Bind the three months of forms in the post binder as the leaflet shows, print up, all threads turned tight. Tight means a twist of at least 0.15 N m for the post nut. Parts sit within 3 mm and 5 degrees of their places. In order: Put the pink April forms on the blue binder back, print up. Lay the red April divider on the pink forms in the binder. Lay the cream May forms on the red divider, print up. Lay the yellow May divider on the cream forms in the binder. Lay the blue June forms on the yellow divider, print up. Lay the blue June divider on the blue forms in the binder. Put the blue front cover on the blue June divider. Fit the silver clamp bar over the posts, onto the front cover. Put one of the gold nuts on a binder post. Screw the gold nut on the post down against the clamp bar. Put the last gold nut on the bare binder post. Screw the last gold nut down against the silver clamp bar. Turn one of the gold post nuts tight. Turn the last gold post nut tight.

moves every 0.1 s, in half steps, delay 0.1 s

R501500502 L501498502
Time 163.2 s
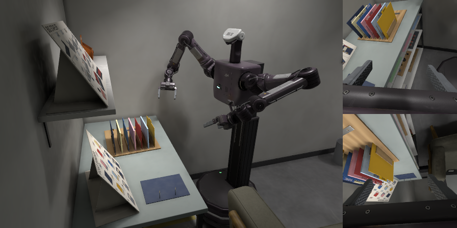C523 R493646669493568427600506496110e529539690 L557644546438558552577534554110e670571533

B502502501
B508506505
B516511510
B525517514
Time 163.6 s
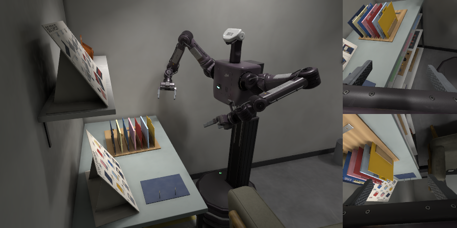C523 R491646667494568427600506497110e528539688 L557643544437558552576534555110e670571532

B532522518
B538527522
B543531526
R504496499 B546533528
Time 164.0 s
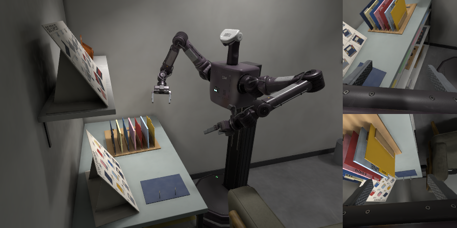C523 R481646642498568427600506503110e518539668 L554644524434558548573534559110e669572520

B549535529
B551537530
B551538531
B550536530
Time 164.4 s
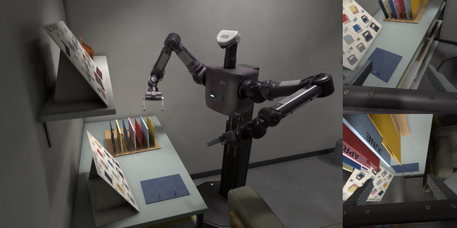C523 R470646606505568427599506512110e504539636 L554644494430558542567534566110e668571502

B548534529
B545532527
B541529524
B535525521
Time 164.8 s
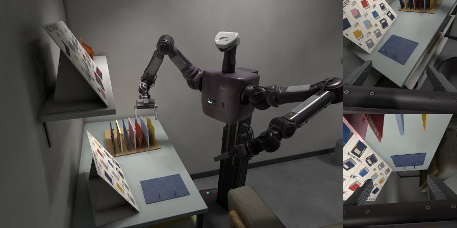C523 R463646570511568428598506521110e494539602 L556644466427558536561534571110e669571484

B528520517
B521515513
B514510508
hold
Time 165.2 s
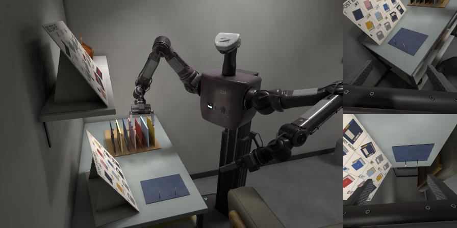C523 R460646549515568429597506525110e489539581 L558644450425558532558534574110e670571473

hold
hold
hold
hold
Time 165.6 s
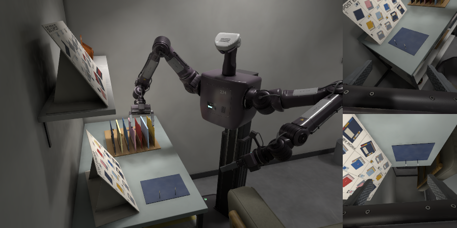C523 R460646550515568428597506525110e489539579 L559643451425558532558534574110e671571472

hold
hold
hold
hold
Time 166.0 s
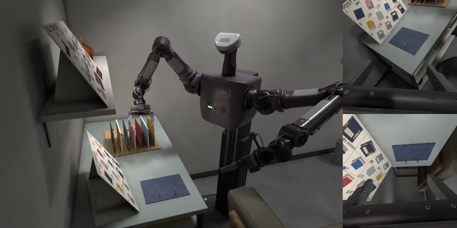C523 R460646549515568428596506526110e489539579 L558644450425558532558534574110e670571471

hold
R508494517505506491500e508488515 L499506498504498501460
R517488534512514481500e521476529 L498518493511498505460
R535478560520526466500e535468525 L496534486518496509460
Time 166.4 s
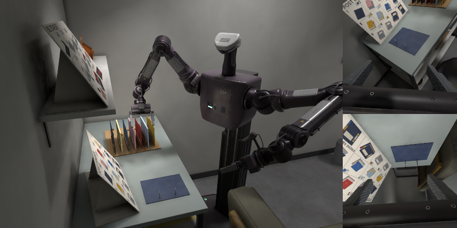C523 R461645551516569430597500522110e490538580 L558645449424557532557533576110e670572471

R549470581530536453460e544468513 L493548481526494512500
R556464593536542446460 L490556476530494513460
R557462598541546445460 L487560471530494513460
R558460600543550446500 L484560470530494511460
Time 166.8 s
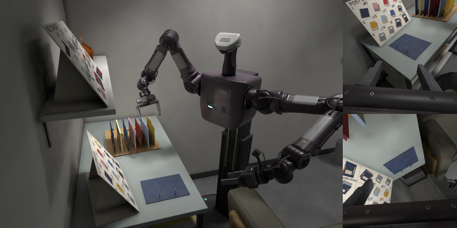C523 R472638569524577441593464491108e499531584 L556656444419542540551521583063e667582463

R558460602545550446460 L479558471528496510460
R558458602548552449460e533492472 L475556472526500510467
R558454600549554454460e531496465 L469554472523502507500
R559452598552554457473e534496468 L463550469520506504500
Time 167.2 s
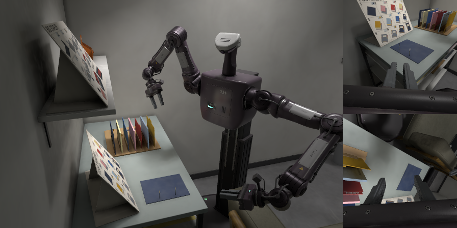C523 R484629590534584457561445443050e509527581 L551669438415527546549507587008e660600455

R561450599553556459500e528500467 L457542469515510500500
R562446595555556462500e507512454 L450532473507516496500
R561444593556556464500 L443520479500520492500
R559440590560556465500 L444508484491522487500
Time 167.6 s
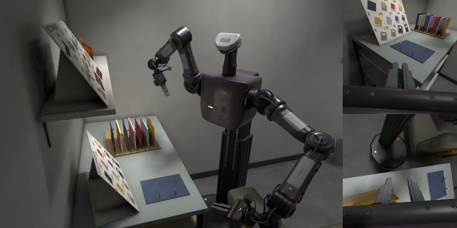C523 R498618610545586474513465407030e514527573 L541678431421522557558498582007e644616448

R562434587559556467500 L451500490485522485500
R564426581561556470500 L455494497485522487500
R565418571562556472500 L457492506483522487500
R564410552560554472500 L457494512481520486500
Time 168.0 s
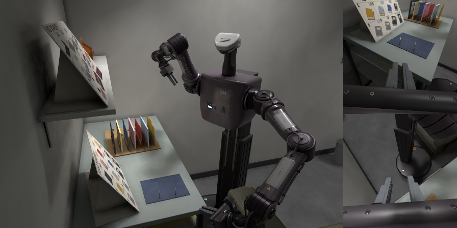C523 R511603628556582489467510406030e510534561 L530679429434535566571499571007e623613441

R561402532558554471500 L459496519481518486500e440462491
R559398511562556472500 L460498530481516486500
R560398493566560473500 L460498536479516486500
R556402471571564477500 L461498541478514483500
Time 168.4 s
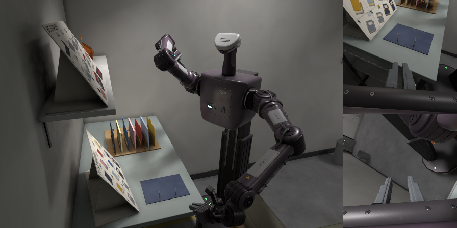C523 R525582632569572497440555442030e494551551 L521678434448551568580500560007e610605439

R550410450574568482500 L461496547477512485500
R547418432573570484500 L464498552477512485500
R542426420573570486500 L467498555479512486500
R533438414570566487500 L469498558479510488500
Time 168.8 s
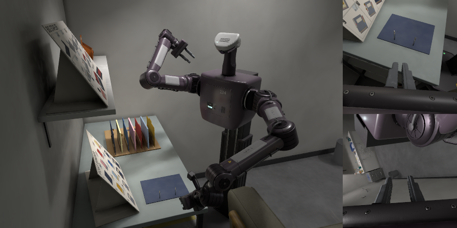C523 R535563619576565497436576514030e474578556 L512678443461568563585500552007e603599439

R528448410566562488500 L471498558479508488500
R525456407560560488500 L476498555481508488500
R518462407556560487500 L479498552482506491500
R510468407553560484500 L483498543483504493500
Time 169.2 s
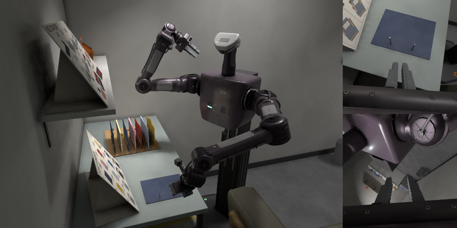C523 R541553599578562491462557573030e461594587 L506678455472580553589500547007e596594440

R503478405549558483500 L489496530489504495500
R494488407545556482500 L494498519495502496500
R480500411535552479500 L499500510
R468512418525546478500 L501500504498502499500
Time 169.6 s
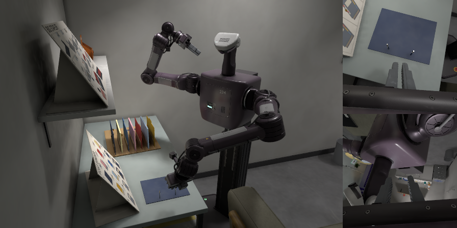C523 R540550579579558480504527596030e467590625 L503678462476585548589500545007e592592441

R457522425521544477500
R441540437520546475500
R428556452524548476500
R424566474534550477500
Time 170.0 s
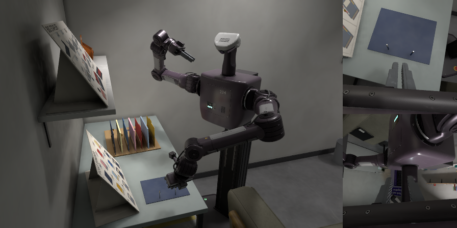C523 R529557563579549464539506592030e482591648 L503678462477585547590500544007e591592441

R426572491545550475500e566494552
R429576502553552476500e566466544
R428576510557554475500e572438538
R428578519560556474500
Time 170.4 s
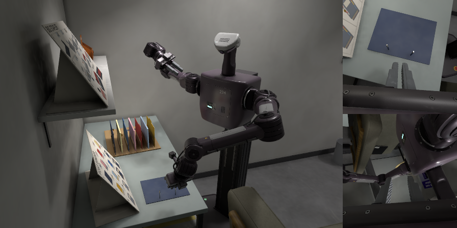C523 R511573562573549452566466567030e497590659 L503678462477585547590500544007e591592441

R426580524563558470500
R425582528563560468500
R422582532563562468500
R421584535563564468500
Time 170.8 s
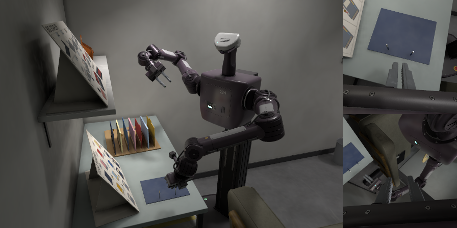C523 R494590568563556446570430510030e515570663 L503678462477585547590500544007e591592441

R422584540561566470500
R425582543559568469500
R425580545557570469500
R425580545553572468500
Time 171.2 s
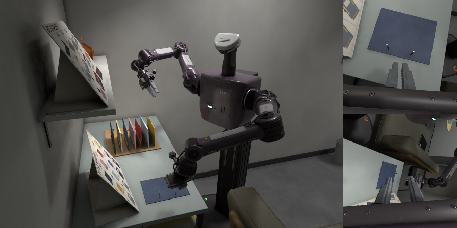C523 R477609576551566445539425446030e517555656 L503678462477585547590500544007e591592441

R425582543551574469500
R425582543549576468500
R426582545544578469500
R427584543542578470500
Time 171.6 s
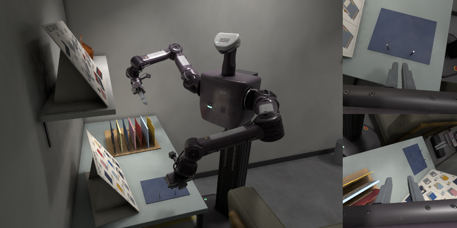C523 R460627586538575446481450416030e509557654 L503678462477585547590500544007e591592441

R428584541539578472500
R428584541535580473500
R430584540531580473500
R438580536526572476500
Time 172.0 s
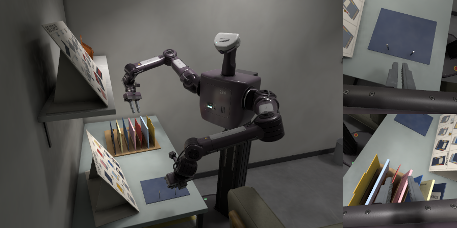C523 R444645596525583450426483435030e500566654 L503678462477585547590500544007e591592441

R450572529520558483500
R468552518514538489500 L504498499
R486528506506520495500 L504498499
R498512501502508501500
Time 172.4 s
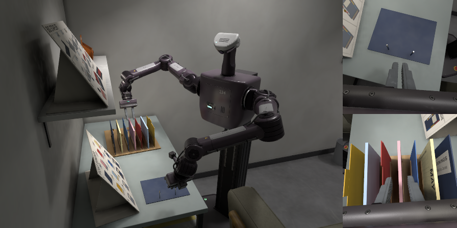C523 R434659602518586453406500465030e494575654 L503678462477585547590500544007e591592441

hold
hold
hold
hold
hold
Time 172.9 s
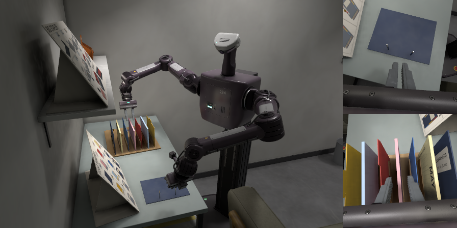C523 R434660602516587453405500467030e494576654 L503678462477585547590500544007e591592441

hold
R507496498 L506498502
hold
hold
L502498499
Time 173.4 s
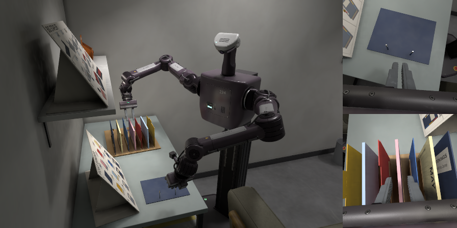C523 R434660602516587453405500467030e494575655 L503678462477585547590500544007e591592441

hold
R504500499
R506510500
R506522500
R504538499
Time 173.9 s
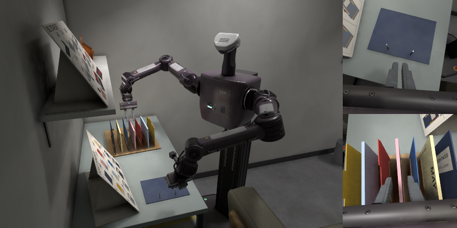C523 R434662602516587453405500467030e494576655 L503678462477585547590500544007e591592441

R504546501
R504538501
R504524499
R504510499
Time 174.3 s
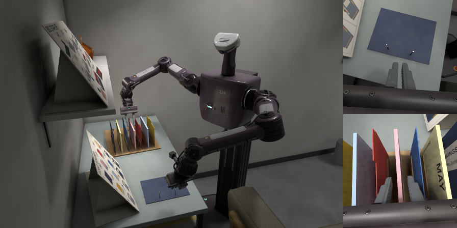C523 R434671602517586452406500467030e492578654 L503678462477585547590500544007e591592441

hold
hold
R504498501500500500470
hold
hold
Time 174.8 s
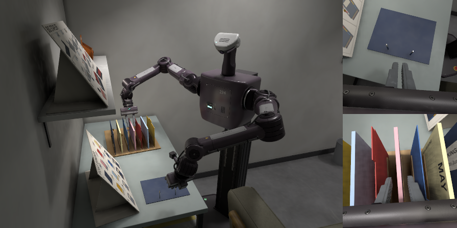C523 R435672602516586452406500467030e492579654 L503678462477585547590500544007e591592441

hold
hold
hold
R504496499
R504488499498500499500
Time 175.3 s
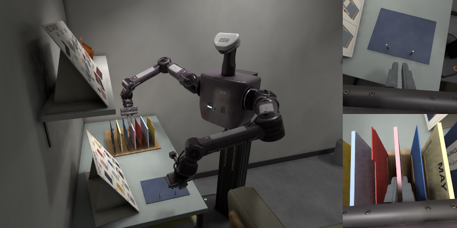C523 R435672602516586452405500467008e492579654 L503678462477585547590500544007e591592441

R502472499492500498500
R504444495483500495500
R506420487476502491500
R509412469473506486500
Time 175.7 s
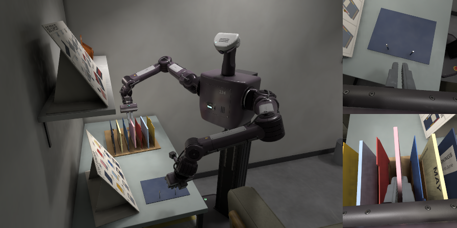C523 R435664601519581445405500468008e493578655 L503678462477585547590500544007e591592441

R510420443474510482500
R510444415478516477500
R509468398482520476500
R506482392486522475500
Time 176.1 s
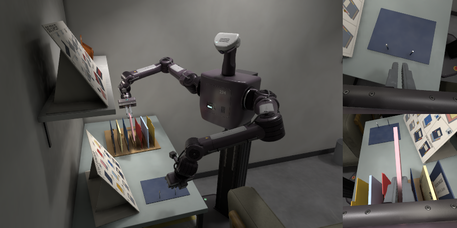C523 R436649586524567429403509476008e495579656 L503678462477585547590500544007e591592441

R507486390487522473500
R507490390487524473500
R509494390489524474500
R510496393489524474500
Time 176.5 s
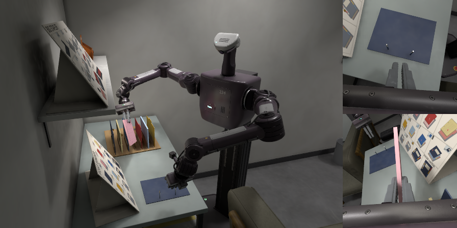C523 R437647562523555419404527492008e491588655 L503678462477585547590500544007e591592441

R516500396489524472500
R520504402489524472500
R527508408489524472500
R535512414489524472500
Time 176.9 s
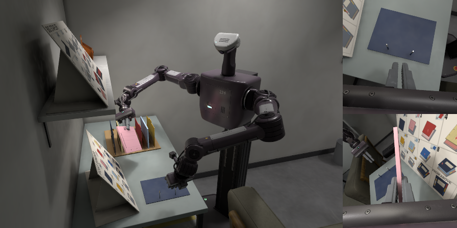C523 R440648539518544412412547505008e487593652 L503678462477585547590500544007e591592441

R542518420489524472500
R548522427489522472500
R555524431489522472500
R560528436489522472500
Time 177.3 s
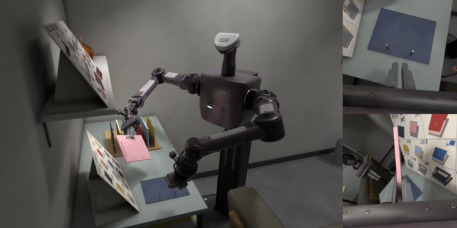C523 R448652522511534406426565515008e482596648 L503678462477585547590500544007e591592441

R566532444489522472500
R573536450490522470500
R580540454490522470500
R583542459489520472500
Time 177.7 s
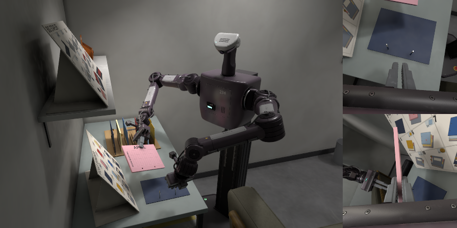C523 R463659509501525403445581520008e478602643 L503678462477585547590500544007e591592441

R581544465487520471500
R578546468488520469500e485566450
R572546473488520469500
R562548479487520471500
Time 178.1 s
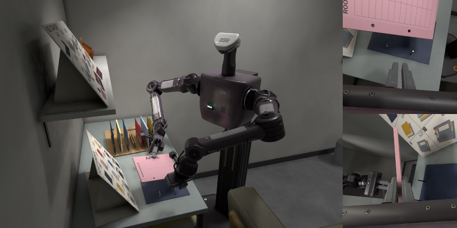C523 R480669501490517402468593520008e474615634 L503678462477585547590500544007e591592441

R551554488487518471500
R535556502485518473500
R517554513486516477500
R504544516490510485500
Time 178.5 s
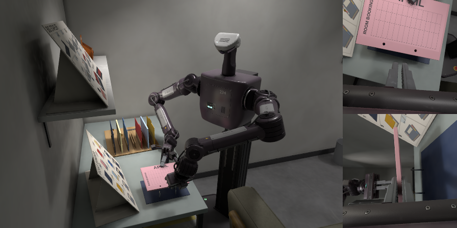C523 R489682500479511403491599513008e477632625 L503678462477585547590500544007e591592441

R494528513492504491500
R493516508
R499510504
hold
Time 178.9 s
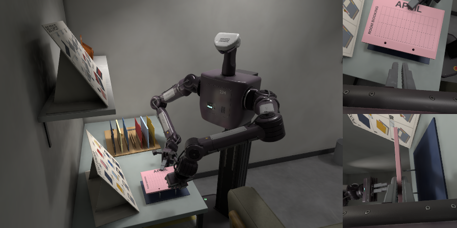C523 R488688502477508403497600509008e480637624 L503678462477585547590500544007e591592441

hold
hold
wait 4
R501498502498502499500
R503498503
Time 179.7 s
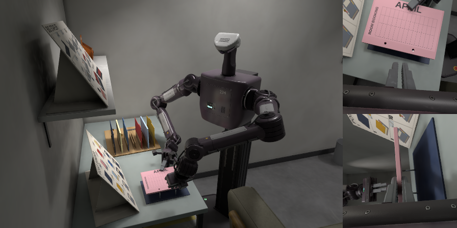C523 R488688502476508403497600509008e481638624 L503678462477585547590500544007e591592441

R506500502
R506500502498500499500
R504502501e496502491
R504506501
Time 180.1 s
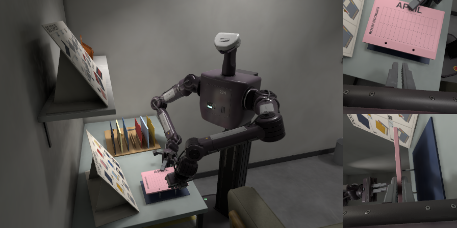C523 R488689502476508403498600508008e481638624 L503678462477585547590500544007e591592441

R502508501
R502512501502500501500
R502514501506500502500
R502514501510500503500
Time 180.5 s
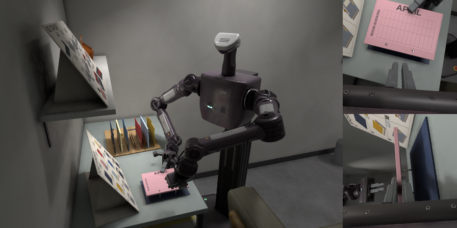C523 R488692502476509403498599510008e481639622 L503678462477585547590500544007e591592441

hold
R502500501
R504498501499500502500
hold
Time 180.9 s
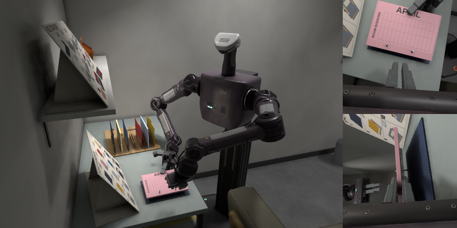C523 R489693502476513404496599514008e481639622 L503678462477585547590500544007e591592441

hold
R501498502500500500540
R501498502500500500540
R500498500498500499540
R502498501498500499540
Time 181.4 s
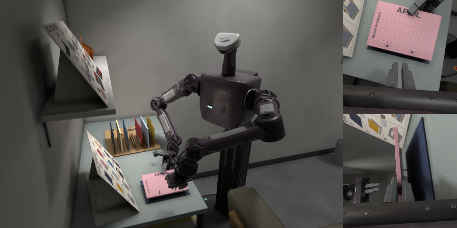C523 R489693502476513404496599515008e481639622 L503678462477585547590500544007e591592441

R502498501500500500540
hold
hold
hold
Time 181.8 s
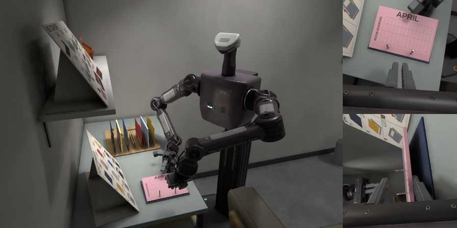C523 R489693502476513404496599514048e481639622 L503678462477585547590500544007e591592441

hold
hold
R503498503
R504498509
R505498518
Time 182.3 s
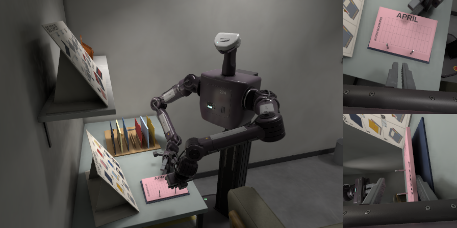C523 R489693502476513404496599514060e481639622 L503678462477585547590500544007e591592441

R509498532
R513496548
R514484560503498503500
R512466568506494508500
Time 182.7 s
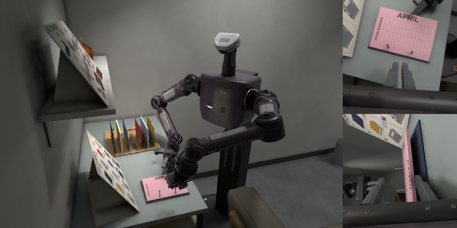C523 R490693509476513404496599514060e481636627 L503678462477585547590500544007e591592441

R505448570510486515500
R498432566514480523470
R493426558517478526500
R493428554517478526500
